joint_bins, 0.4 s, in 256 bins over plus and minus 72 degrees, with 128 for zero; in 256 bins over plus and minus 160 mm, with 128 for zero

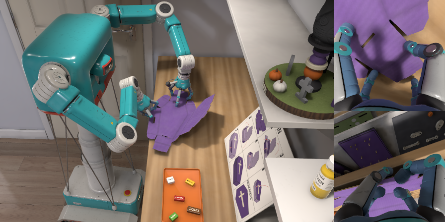R joints 49 14 -76 114 25 -98 64, 326 18 12, 40 13 -91, 75 52 41, 6, tips 0 0 124, 20 0 91, 0 20 90, -19 0 91. L joints 84 42 -101 89 98 -63 54, 455 177 20, -10 0 -99, -99 11 10, 68, tips 0 41 122, 76 0 121, 0 -40 121, -76 0 121. Torso joints 487. Base. Camera 558 -1050 998, -10 74 -66, 99 14 1

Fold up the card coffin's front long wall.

130 128 131 128 131 127 126 13 128 128 128 128 128 128 128 128 128 128 128 128 128 127 123 134 113 134 141 107 128 128 128 128 128 128 128 128 128 128 128 128 128 128 128 128
